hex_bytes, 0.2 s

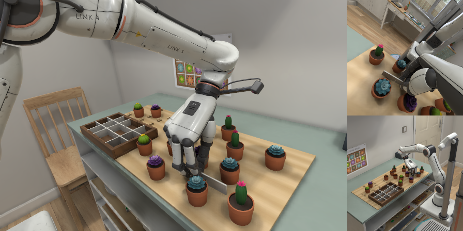R 28 333 412, 0 100 0, -73 0 -68, 0, tips 21 57 177, 34 77 178, 9 78 178, -14 59 80, -31 58 73. Base. Camera 375, -4 39 92, 99 10 0

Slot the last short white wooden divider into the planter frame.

7F47FB716800800800FF98008008008008008008008008008058157FD7FA80C7F8800800800
